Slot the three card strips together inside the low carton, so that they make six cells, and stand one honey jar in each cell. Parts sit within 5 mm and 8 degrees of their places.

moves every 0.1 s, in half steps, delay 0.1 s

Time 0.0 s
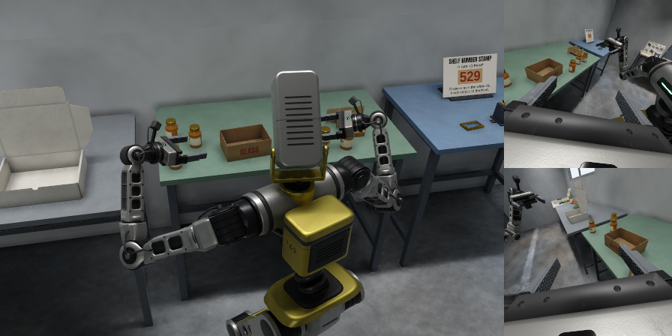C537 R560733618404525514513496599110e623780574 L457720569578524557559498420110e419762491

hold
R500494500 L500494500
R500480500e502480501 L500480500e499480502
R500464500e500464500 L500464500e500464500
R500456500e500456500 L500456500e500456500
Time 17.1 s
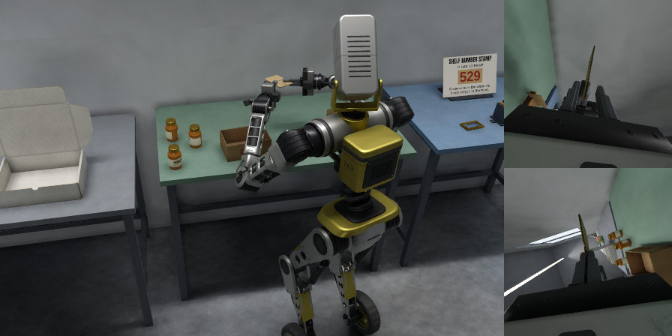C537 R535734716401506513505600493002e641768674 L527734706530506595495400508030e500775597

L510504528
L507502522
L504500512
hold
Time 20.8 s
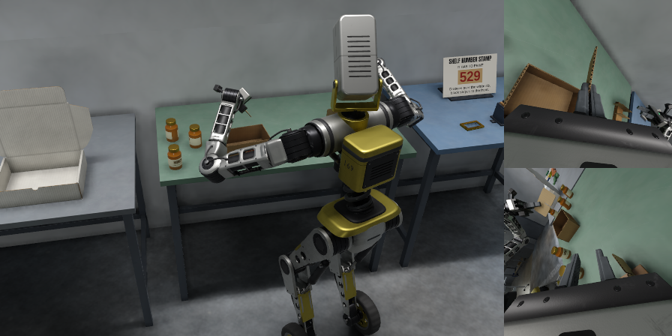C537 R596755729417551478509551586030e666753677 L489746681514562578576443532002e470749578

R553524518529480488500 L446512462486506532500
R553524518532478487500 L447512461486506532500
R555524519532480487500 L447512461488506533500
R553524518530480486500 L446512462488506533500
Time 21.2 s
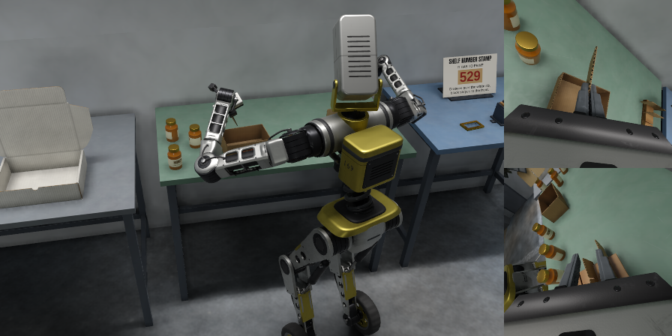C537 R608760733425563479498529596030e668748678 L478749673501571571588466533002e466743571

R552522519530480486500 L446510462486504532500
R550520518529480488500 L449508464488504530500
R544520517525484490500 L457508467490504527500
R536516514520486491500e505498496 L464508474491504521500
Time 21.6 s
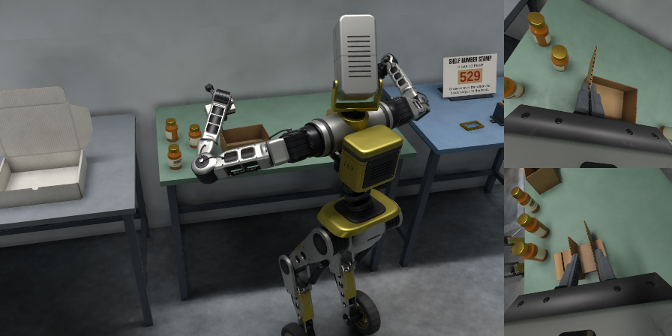C537 R619765737434573484485508599030e671745678 L467751665487576564595490531002e465739565

R525510509513490494500 L475506484493504514500
R509504504507496497500 L488502492
hold
R500500500 L500500500
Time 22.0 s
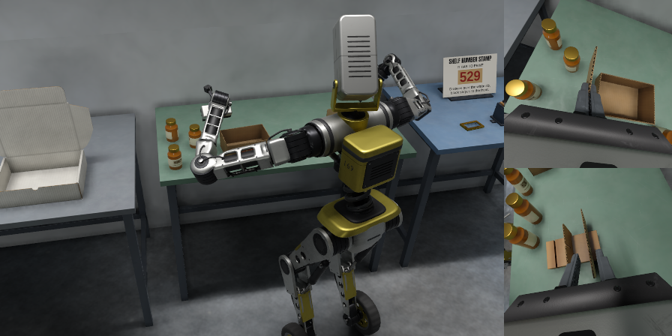C537 R623767738437576487480500598030e672745678 L463752662481577561596500529002e464737562

hold
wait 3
R498526499
R498550499
R498558499
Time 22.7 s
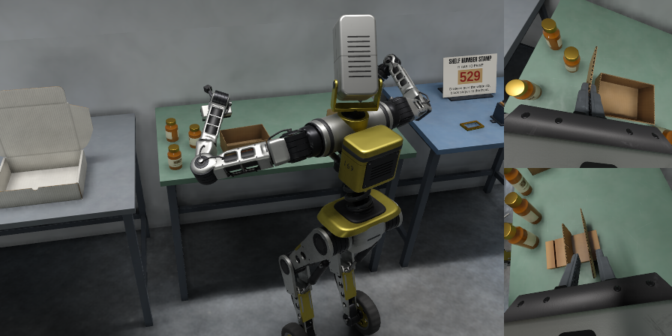C537 R623769738437576487480500598030e672745677 L463752662481577561596500529002e464737562

R498552499503502499500
R497542498
R498530499500500500500
R500518500
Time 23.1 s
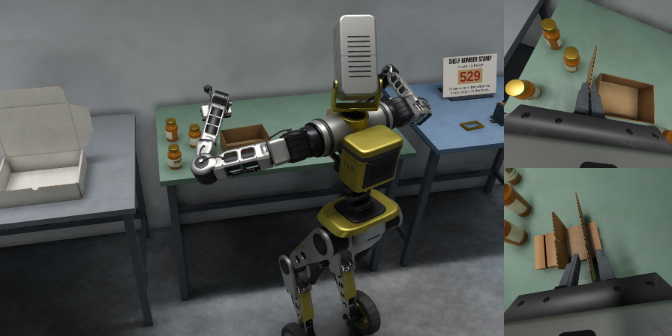C537 R622780738437577488481500598030e673749675 L463752662481577561596500529002e464737562

hold
hold
R500500500500500500470
hold
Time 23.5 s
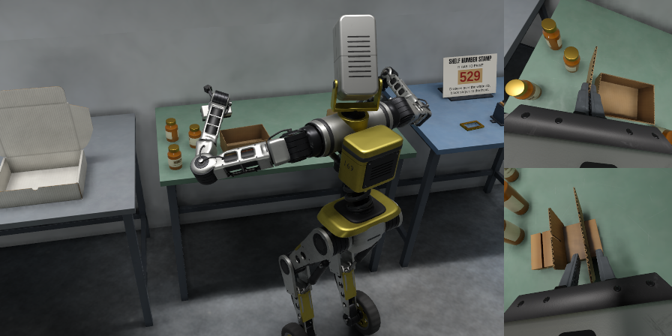C537 R622782738437577488481500598030e672750675 L463752662481577561596500529002e464737562

hold
hold
hold
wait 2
Re513480502
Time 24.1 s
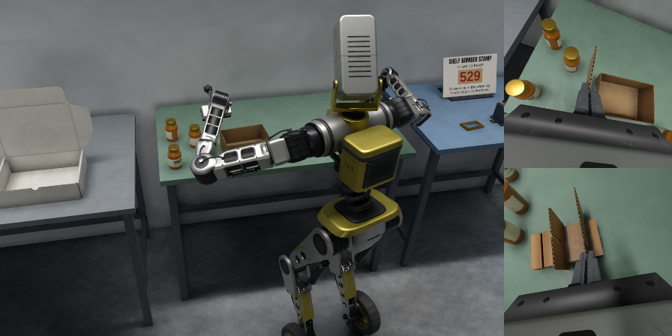C537 R622782738437577488481500598002e672750675 L463752662481577561596500529002e464737562

Re522466503
Re521464501
Re518466502
Re515468503
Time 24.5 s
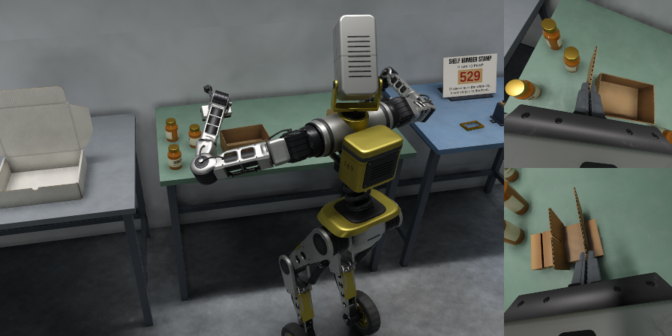C537 R622782738437577488481500598002e675744675 L463752662481577561596500529002e464737562

Re512470503
Re511470502
Re508468505
hold
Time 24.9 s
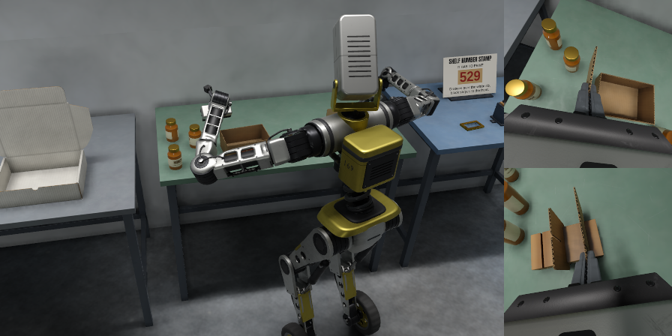C537 R622782738437577488481500598002e678737676 L463752662481577561596500529002e464737562

Re505476503
R501500498e506474502
Re504482501
hold
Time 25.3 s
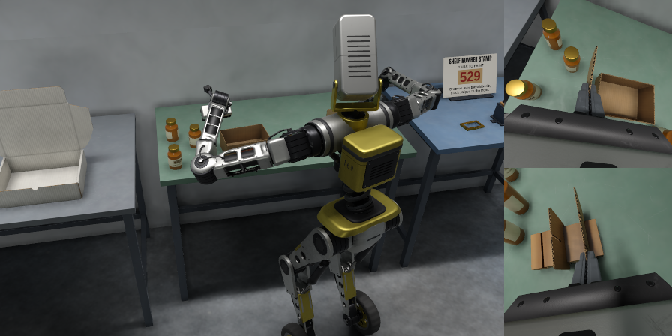C537 R622782738437577488481500598002e679732676 L463752662481577561596500529002e464737562

hold
R500470500
R500440500
R498416499
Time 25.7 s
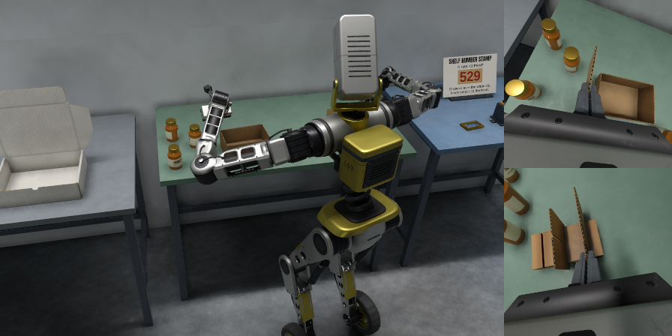C537 R622780738437577488481500598002e680731676 L463752662481577561596500529002e464737562

R491410496
R469418485
R442436472500498500500
R421464460
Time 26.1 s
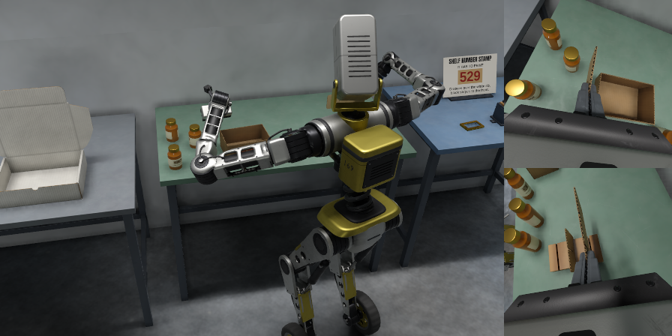C537 R619762737437577488481500598002e681726676 L463752662481577561596500529002e464737562

R408488454499498502500
R403500451499496502500e485504512
R400500452e480504516
R400500452
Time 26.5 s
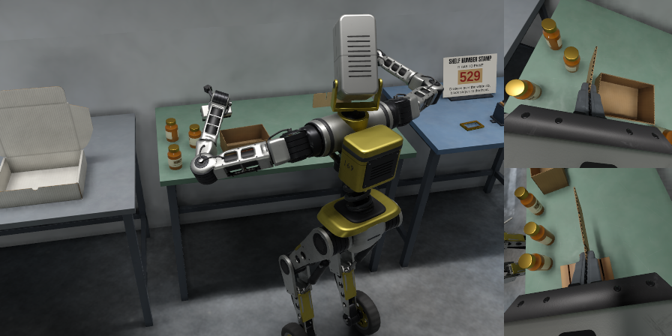C537 R601757727438577486479500598002e679726678 L463752662481577561596500529002e464737562

R403500451500498500500
R403500451
R403500451499496502500
R403500451
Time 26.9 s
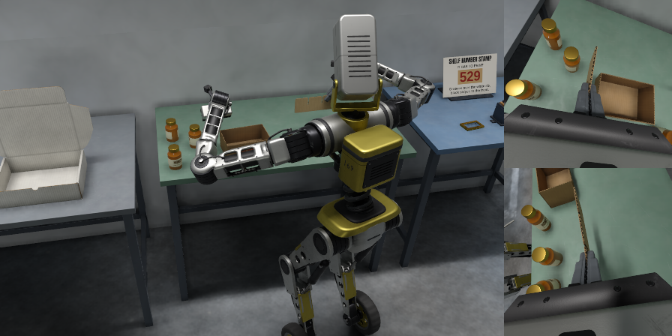C537 R580757716438577486477500597002e672728683 L463752662481577561596500529002e464737562

R403500451502498501500
R403500451502498501500
R403500451e430506526
R403500451500498500500e424502525
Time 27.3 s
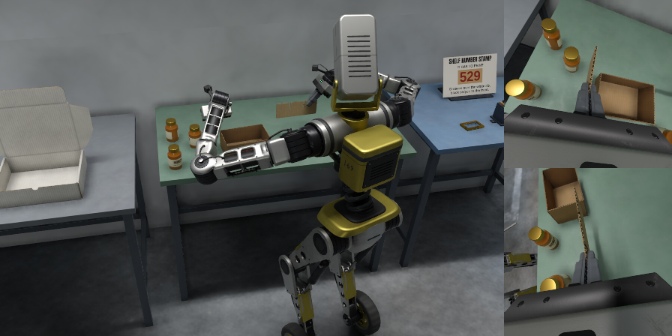C537 R559757705438577484475500597002e659731689 L463752662481577561596500529002e464737562

R403498451500496500500e419500521
R402498453
R402500453
R403500451499498502500
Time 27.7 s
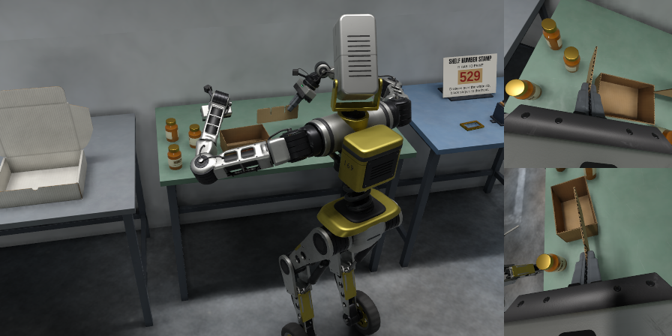C537 R537757694438577483473500596002e641732693 L463752662481577561596500529002e464737561

R405500452
R406500453502498501500
R412502455502498501500
R434512466
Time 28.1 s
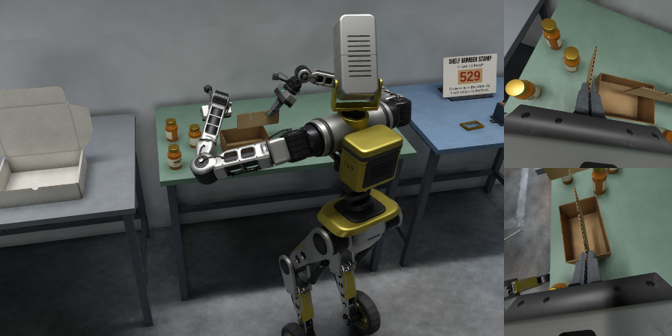C537 R517757683438577482472500596002e621732693 L463752662481577561596500529002e464737562

R458518480
R480514490
hold
hold
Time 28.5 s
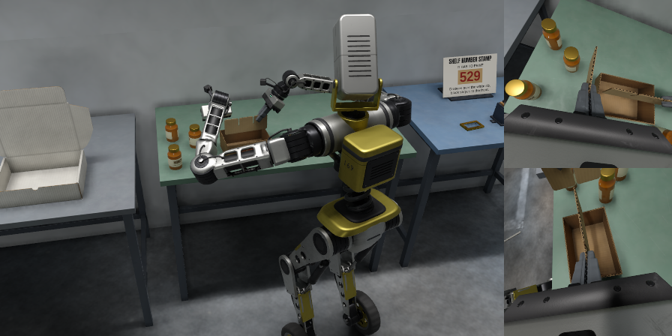C537 R506760678438577482471500596002e611732691 L463752662481577561596500529002e464737561

hold
hold
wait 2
R498512503500498500500
R495522504
